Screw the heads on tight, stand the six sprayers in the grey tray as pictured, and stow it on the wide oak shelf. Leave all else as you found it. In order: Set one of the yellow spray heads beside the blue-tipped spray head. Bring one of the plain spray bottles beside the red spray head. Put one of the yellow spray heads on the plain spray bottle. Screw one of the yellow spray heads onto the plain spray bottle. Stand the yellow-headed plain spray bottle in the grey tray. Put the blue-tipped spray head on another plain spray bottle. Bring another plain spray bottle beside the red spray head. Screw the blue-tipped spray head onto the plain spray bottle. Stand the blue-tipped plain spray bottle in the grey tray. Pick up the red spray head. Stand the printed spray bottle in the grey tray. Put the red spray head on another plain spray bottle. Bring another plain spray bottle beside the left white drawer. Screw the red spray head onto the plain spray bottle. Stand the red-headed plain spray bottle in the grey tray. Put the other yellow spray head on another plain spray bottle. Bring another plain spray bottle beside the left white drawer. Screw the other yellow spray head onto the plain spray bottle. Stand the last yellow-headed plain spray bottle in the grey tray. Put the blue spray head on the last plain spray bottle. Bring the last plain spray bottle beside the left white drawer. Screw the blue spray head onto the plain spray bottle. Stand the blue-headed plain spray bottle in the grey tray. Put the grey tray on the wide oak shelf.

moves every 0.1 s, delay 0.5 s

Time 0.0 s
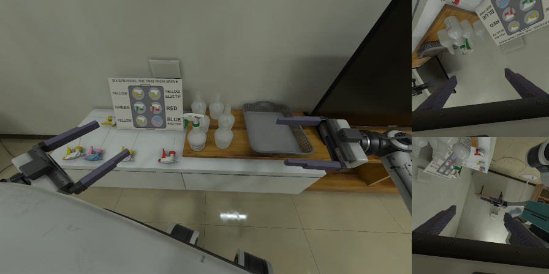C547 R556578315401507514488516402128e611586233 L433578319558507581422475558128e424598200

hold
B500500498
B500500493
B500500486
B501500478
B501500471
R501500500 B501500464
L501500500 B501500457
B502500451
B502500446
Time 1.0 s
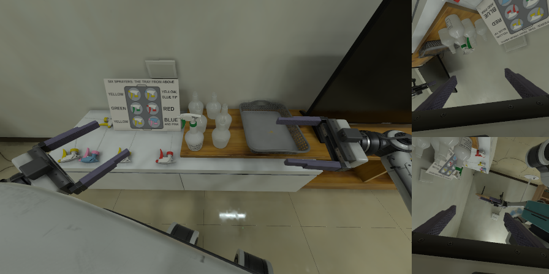C547 R556578315401507514488516402128e611586233 L433578319558507581422475558128e424598200

R500500499 B502500441
R500500499 B502500436
B502500431
L500500501 B502500428
B502499425
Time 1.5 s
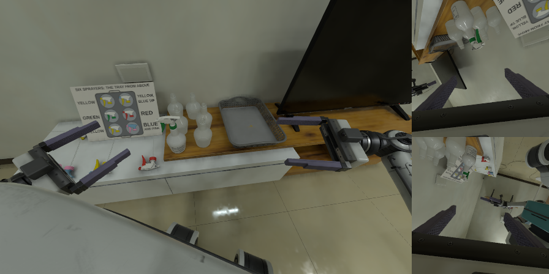C547 R556578315401507514487516402128e611586232 L433578319558507581422475558128e424598200

L500500500 B502499422
B502500419
R500500500 B502500418
B502500418
B503500418
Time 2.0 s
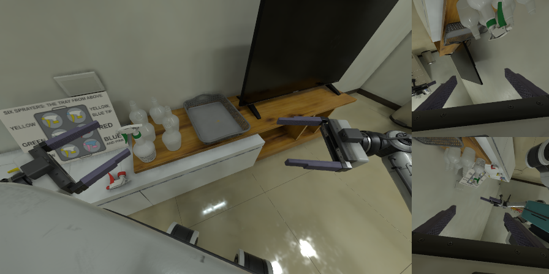C547 R556578315401507514487516402128e611586232 L433578319558507581422475558128e424598200

B503500418
B502500419
B502500422
B502500424
B502500427
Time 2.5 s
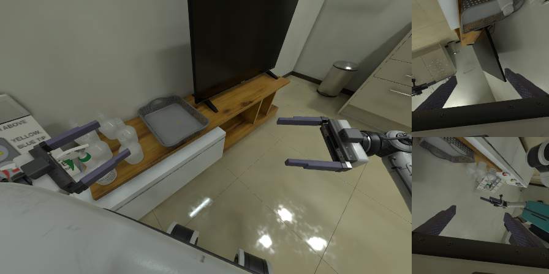C547 R556578315401507514487516402128e611586232 L433578319558507581422475558128e424598200

B502500431
B502500435
B502500440
B502500445
B502500451
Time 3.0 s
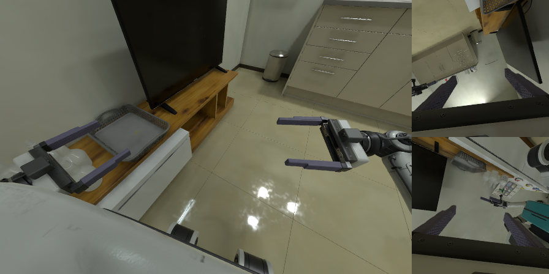C547 R556578315401507514487516402128e611586232 L433578319558507581422475558128e424598200

B501499457
R499500500 B501499463
B501500470
L499500499 B501501477
B500500484
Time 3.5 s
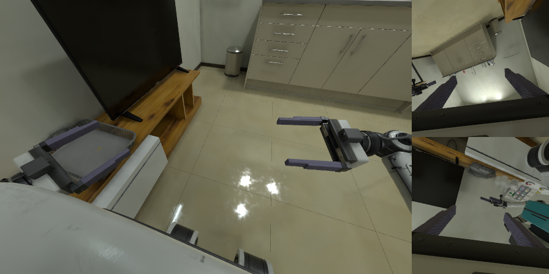C547 R556578315401507514487516402128e611586232 L433578319558507581422475558128e424598200

R499500501 B500500491
B498500498
B492500501
B482500500
B471500500
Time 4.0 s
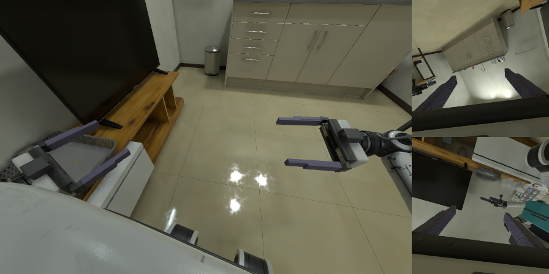C547 R556578315401507514487516402128e611586232 L433578319558507581422475558128e424598200

B462500500
B454500500
B447500500
B442500500
B438500500
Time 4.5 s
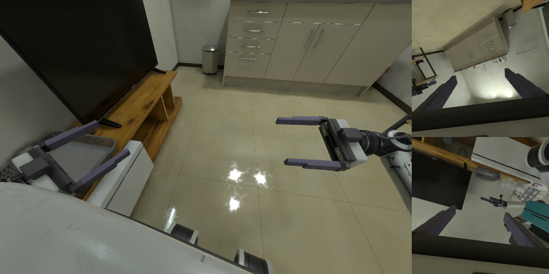C548 R556578315401507514488516402128e611586233 L433578319558507581422475558128e424598200

B435500500
B433500500
B434500500
B436500500
B439500500
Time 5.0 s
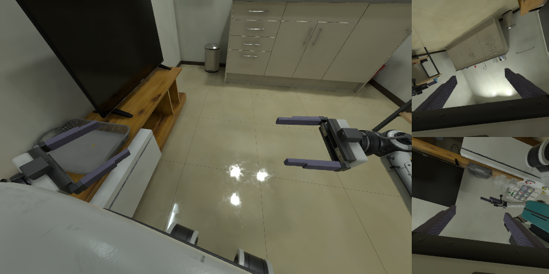C548 R556578315401507514488516402128e611586233 L433578319558507581422475558128e424598200

B444500500
B451500500
B459500500
B467500500
B476500500
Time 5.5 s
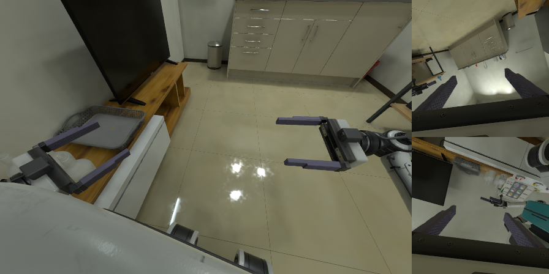C547 R556578315401507514488516402128e611586233 L433578319558507581422475558128e424598200

B486500500
B494500502
B492500510
B480500523
L499500499 B466499537
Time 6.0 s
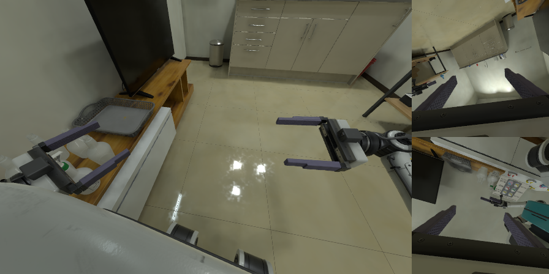C547 R556577315401507514487516402128e611586233 L433578319558507581422475558128e424598200

L498500499 B454498549
R499500500 B446497558
L499499499 B441497564
B438496567
B438496567
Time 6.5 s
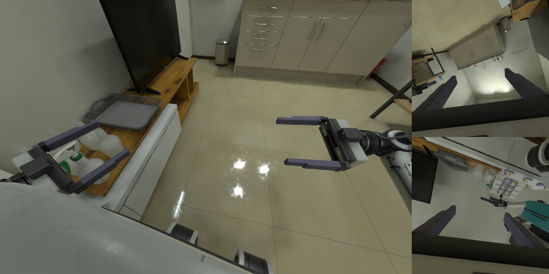C548 R556578315401507514488516402128e611586233 L433578319558507581422475558128e424598200

B442496564
B448497558
B457498548
B467499536
L501501501 B479499523
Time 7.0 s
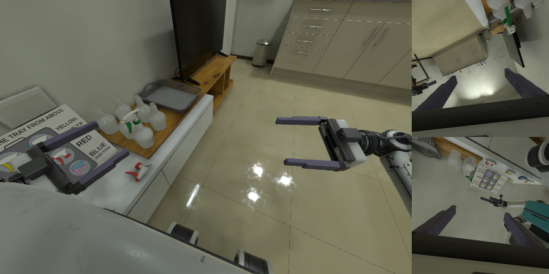C547 R556578315401507513488516402128e611586233 L433578318558507581422475558128e424598200

R501500500
L502500502
hold
L500500500
hold
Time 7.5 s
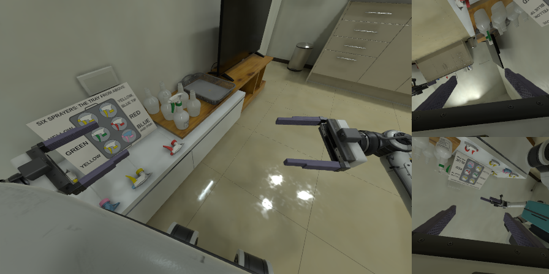C547 R556578315401507514488516402128e611586233 L433578319558507581422475558128e424598200

R500500500
hold
hold
L496503500499500501460
L490506501497500501460
L484510501496500502460
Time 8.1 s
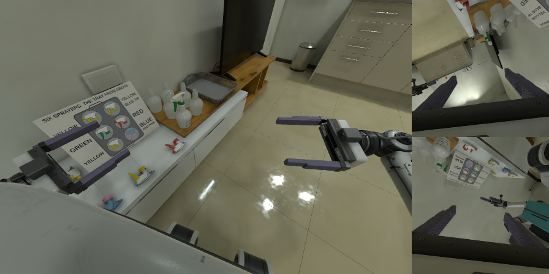C547 R556578315401507514488516402128e611586233 L433578319558507581422475558128e424598200

L478515501494500504500
L466523501491499505460
L455529501488499507460
L449532502487499508460
L447533502487498508470
L446533501487497508500
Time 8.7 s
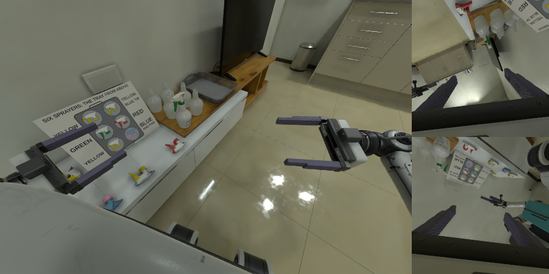C547 R556578315401507514488516402128e611586233 L428581319558513580423476559105e418596200

L446533500487497508500
L446532500488497508500
L445532500489497508500
L444531499489497508500
L444530498489497508500e481495524
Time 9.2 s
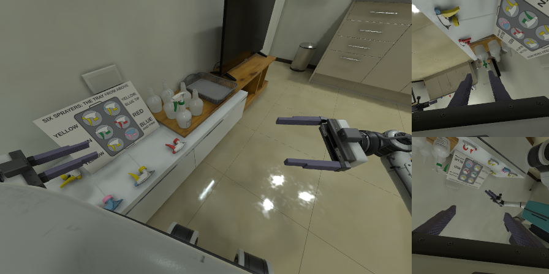C547 R556578315401507514488516402128e611586233 L402598320553538576425479563044e399588205

L444529497488496508500e483496526
L444528496487495508500
L444526495486495508500
L445525493486495507500
L451522493487495507500
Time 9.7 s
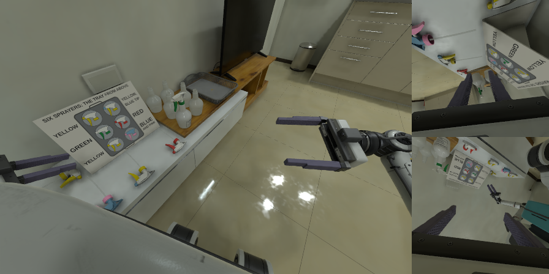C547 R556578315401507514488516402128e611586233 L371615320543561567425482564044e385582216

L459521495489495506500
L474521501492497504500
L489521506495498503500
L498518508
L502514507
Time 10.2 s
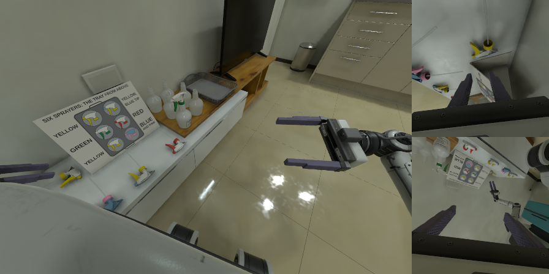C547 R556578315401507514488516402128e611586233 L341629318529580553422488562044e374573231

L502507504
hold
hold
L500506502
L501513505
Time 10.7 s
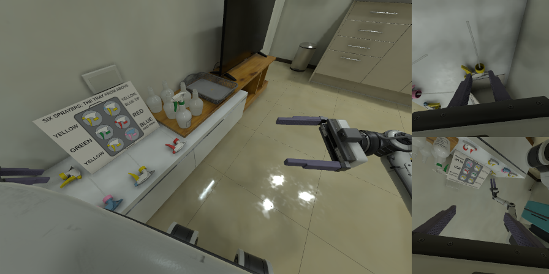C547 R556578315401507514488516402128e611586233 L332640319523586545420490560044e373572240

L503519509
L504521510
L504519509
L504516508
L503511506
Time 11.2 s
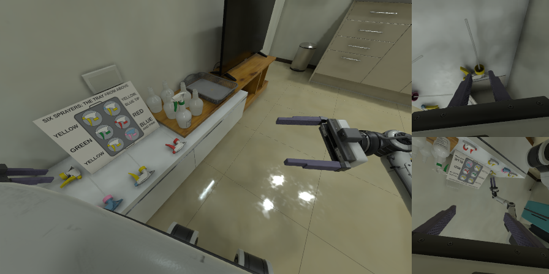C547 R556578315401507514488516402128e611586233 L332643320522586545420490559044e373574241

L502507503
L501503501
hold
L500500500
hold
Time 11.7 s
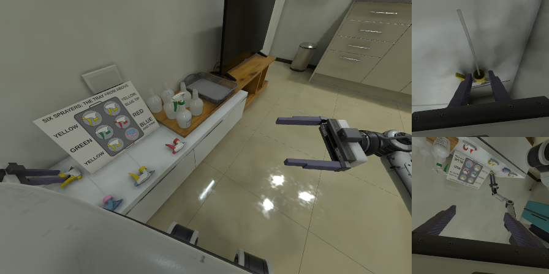C547 R556578315401507514488516402128e611586233 L334653325522586545420490559044e375577247

L500500500500500499460
L500500500500500499460
L500500500500500500460
L500500500500500500460
L500500500
hold
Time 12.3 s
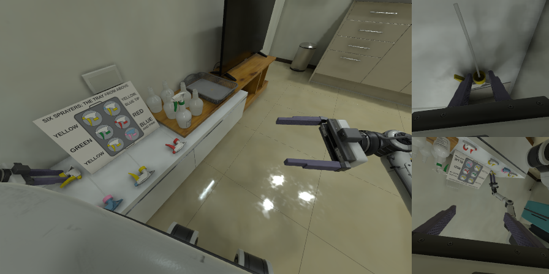C547 R556578315401507514488516402128e611586233 L335654326523586545420490559044e375577248

L500498500
L500489500
L500480500
L503479497500499501500e496492481
L508482494500498503500
L516486488499497505500
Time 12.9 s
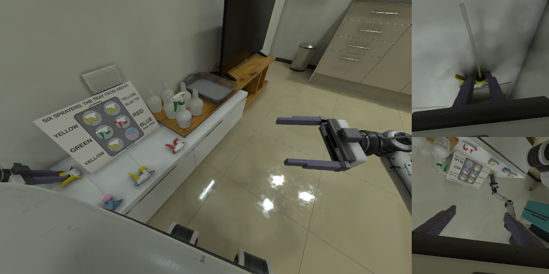C547 R556578315401507514488516402128e611586233 L335654326523586545420490559032e375577248

L525489481498496506500
L534491475497495507500e520511451
L540490472496494508500e529521455
L545488471494494509500e525509458
L550488471492495508500e516494464
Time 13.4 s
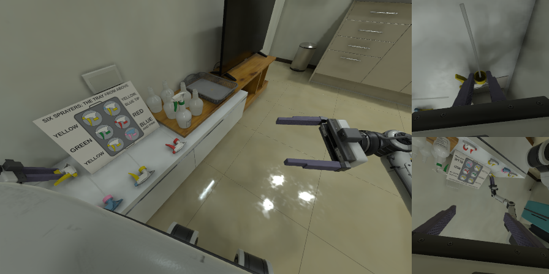C547 R556578315401507514488516402128e611586233 L337644324519587545419487558032e374575235

L555487478491498507500e508491477
L558486486491501506500e500493493
L560484494490505504500e489493510
L560483501489508502500e480494527
L560482508490510501500e474494544
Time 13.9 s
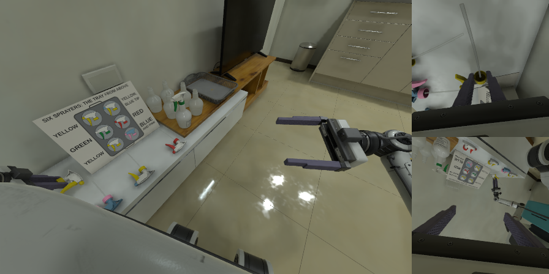C547 R556577315401507514488516402128e611586233 L358638309499592539416478550032e386578210

L559481513490512501500
L555482516491513500500
L550482518492514499500
L544482517493515498500
L540483515493516498500e494484561
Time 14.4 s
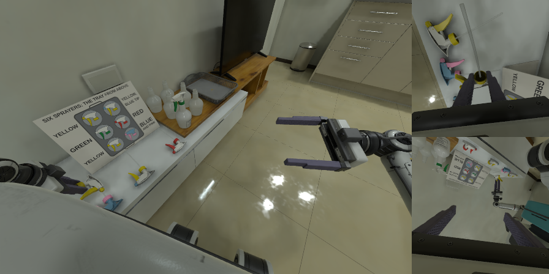C547 R556578315401507514488516402128e611586233 L389630304491597523422478558032e380575218

L537482514493517498500e499482557
L535481515493518497500
L533481514493519496500
L527483512494517496500
L520485510496514496500e507412528
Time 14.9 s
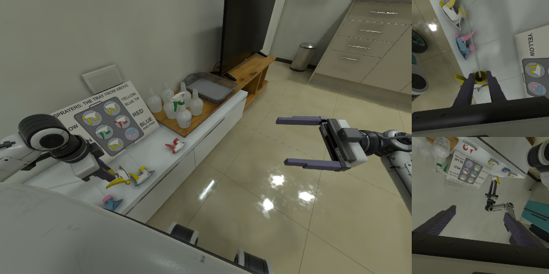C547 R556577315401507514488516402128e611586233 L416620312494599511439488578032e370567254

L518486510497512496500
L525483511495517494500
L533476515494524492500
L538472517494529490500e526473527
L539470516495531488500e526481525
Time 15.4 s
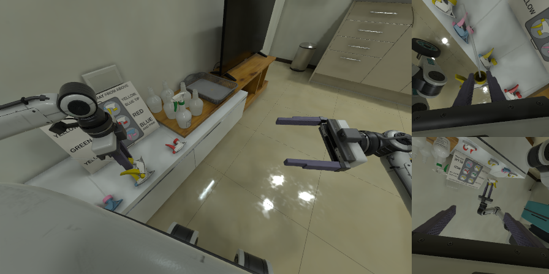C547 R556578315401507514488516402128e611586233 L433611318500600499467501594032e372532278

L538470516496532486500
L536469516497533485500
L533470514497532484500
L532471513498531483500
L528474512500528484500
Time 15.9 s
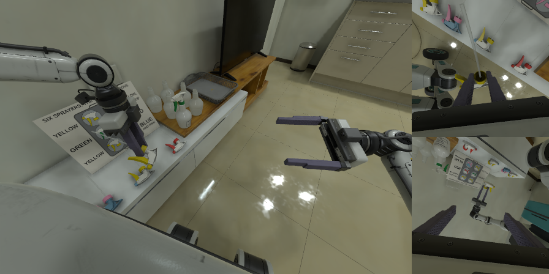C547 R556577315401507514488516402128e611586233 L450599325510599486509513599032e386511292

L523477511501524486500
L516483507501517489500
L509491504500509494500
L504496502500505497500
L503497502501504497500
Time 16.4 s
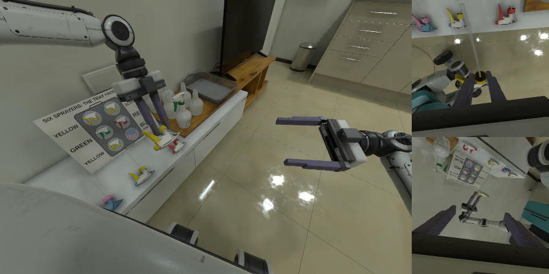C547 R556578315401507514488516402128e611586233 L469583332525592470566507574032e399508303

L503497501501503497500
L503497502500503498500
L503496502500503498500
L504496501500503498500
L503496501500503498500
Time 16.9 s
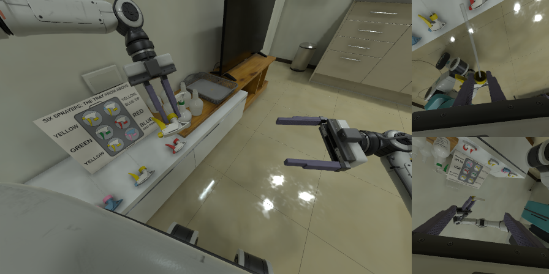C547 R556578315401507514488516402128e611586233 L475576335530588464582495557032e403508306

L503497502500504497500
L502498501
hold
hold
hold
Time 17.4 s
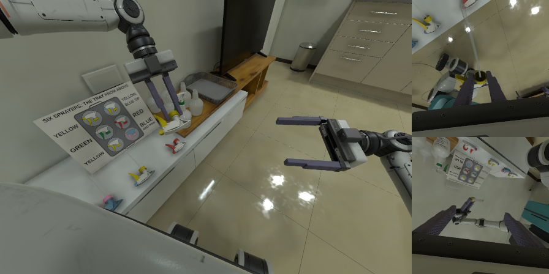C547 R556578315401507514488516402128e611586233 L477574336532587462585491552032e404509307

B501500500
B505500499
B511500496
B518500494
B526500492
B533500490
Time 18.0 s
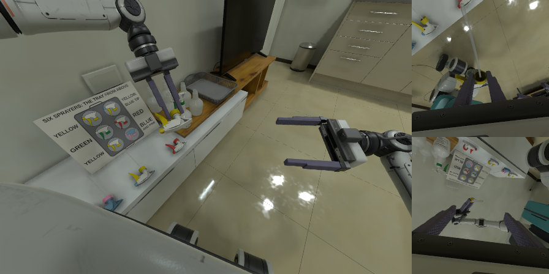C547 R556578315401507514488516402128e611586233 L478573336533586461586489549032e405509308

B539499488
B545499487
B551499485
B555499483
B559499482
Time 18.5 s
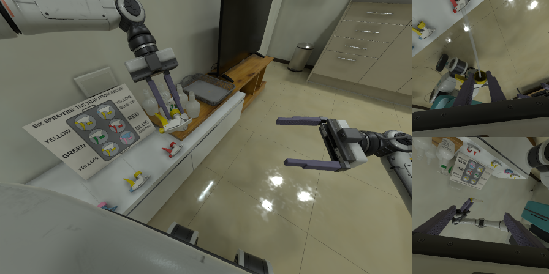C547 R556578315401507514488516402128e612586234 L478573336533586461586489549032e406509310

B563499481
B566499480
L501500500500501500500 B568499479
B570499478
B571499478
